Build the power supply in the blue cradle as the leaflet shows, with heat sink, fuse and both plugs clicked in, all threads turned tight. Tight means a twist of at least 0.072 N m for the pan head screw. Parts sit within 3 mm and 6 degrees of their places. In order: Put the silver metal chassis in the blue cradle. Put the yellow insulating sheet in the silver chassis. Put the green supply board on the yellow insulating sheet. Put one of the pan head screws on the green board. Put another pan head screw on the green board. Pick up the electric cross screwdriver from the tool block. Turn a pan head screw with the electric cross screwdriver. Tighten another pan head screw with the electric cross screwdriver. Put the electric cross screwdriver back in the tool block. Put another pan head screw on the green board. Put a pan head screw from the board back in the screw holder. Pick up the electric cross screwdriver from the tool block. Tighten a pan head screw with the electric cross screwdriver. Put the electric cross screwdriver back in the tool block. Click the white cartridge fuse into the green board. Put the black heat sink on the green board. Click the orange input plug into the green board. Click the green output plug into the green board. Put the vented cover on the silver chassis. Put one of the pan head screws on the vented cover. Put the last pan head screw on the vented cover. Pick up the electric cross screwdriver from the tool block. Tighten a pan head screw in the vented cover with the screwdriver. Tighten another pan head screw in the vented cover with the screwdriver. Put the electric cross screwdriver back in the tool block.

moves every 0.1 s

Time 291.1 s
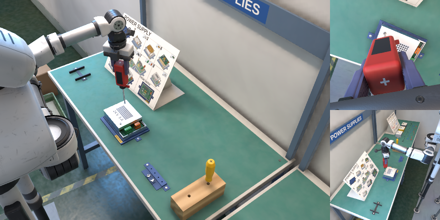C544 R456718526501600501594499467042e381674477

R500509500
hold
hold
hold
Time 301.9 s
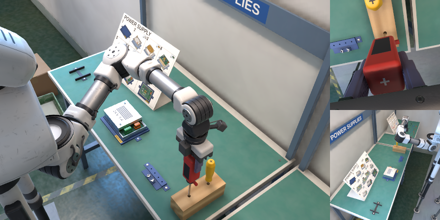C544 R522715406500600499558499419042e464668476

R500504500
R500505500
R500505500
R500505500
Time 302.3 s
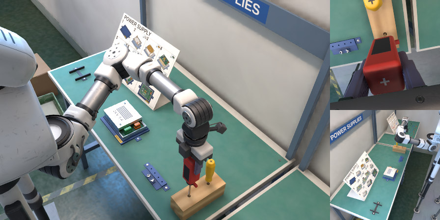C544 R522717406500600499558499419042e464669476

R500504500
hold
hold
hold
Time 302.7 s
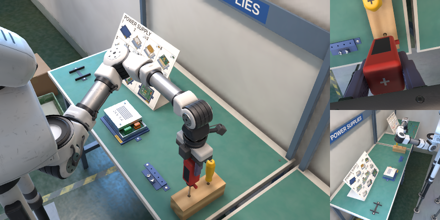C544 R522719406500600499558499419042e464669476

R499508500
R499518500
R500523500501500500500
R500522500
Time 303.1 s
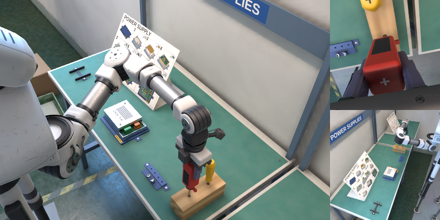C544 R522725406501600499559499419042e464672477

R500517500
R500512501500500499518
R499506501
hold
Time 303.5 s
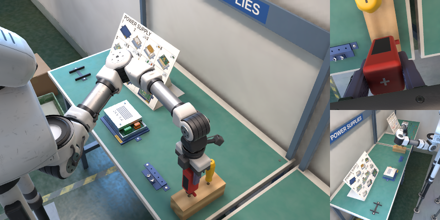C544 R522731406501600499558499419042e465674477

hold
hold
hold
hold
hold
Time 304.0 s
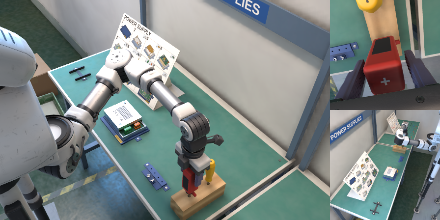C544 R522731406501600500558499419060e465674477

R500488500
R500476499
R500467499
R498464498e499487495
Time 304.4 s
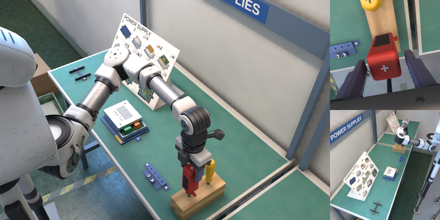C544 R522722406502600500558499419060e464670476

R493464496
R488467492
R487472490
R487478491
